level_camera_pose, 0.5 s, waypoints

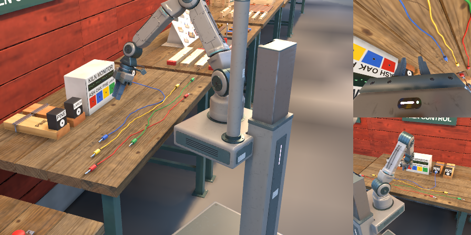R -278 746 1783, -36 91 -22, 51 -1 -86, 32. Base. Camera 856, 0 43 90, 100 0 0
R430686696464591478551499414032 B500500500

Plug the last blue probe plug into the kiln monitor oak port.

R427692653477591464584499445032
